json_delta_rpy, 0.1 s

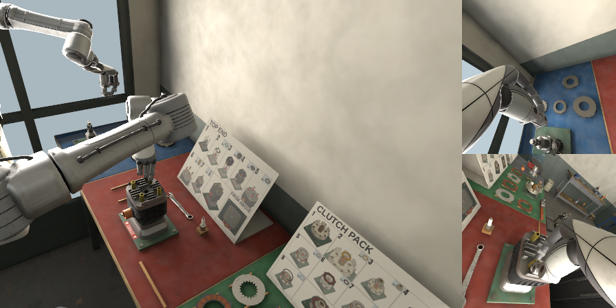R 488 46 1044, 0 -1 -100, -31 -95 1, 0, tips 17 39 133, 18 62 135, 7 47 75, -11 43 66. L 504 439 1169, 0 0 -100, -87 -50 0, 0, tips 19 -45 122, 20 -57 124, 7 -47 74, -11 -45 65. Base. Camera 155 -748 1757, 53 62 -58, 80 -59 11

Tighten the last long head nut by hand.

{"right": {"position": {"x": -0.6, "y": -0.1, "z": 0.0}, "rotation": {"roll": 0.2, "pitch": 0.1, "yaw": -4.9}, "middle": {"middle_x": 0.1, "middle_y": 0.1, "middle_z": -1.7}, "ring": {"ring_x": 0.0, "ring_y": 0.5, "ring_z": -1.9}}}
